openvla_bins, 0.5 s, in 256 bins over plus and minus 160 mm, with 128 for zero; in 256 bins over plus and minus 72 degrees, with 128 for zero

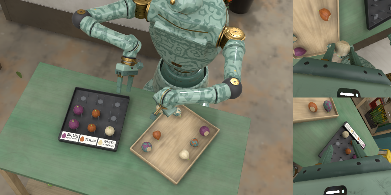R -105 -36 1861, -17 96 23, -59 8 -80, 60. L 69 46 1836, -10 21 97, -60 -80 11, 43. Base. Camera 1739, 3 -53 -85

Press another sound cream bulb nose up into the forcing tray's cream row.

187 105 106 124 76 108 140 91 97 121 152 131 91 85 128 128 128
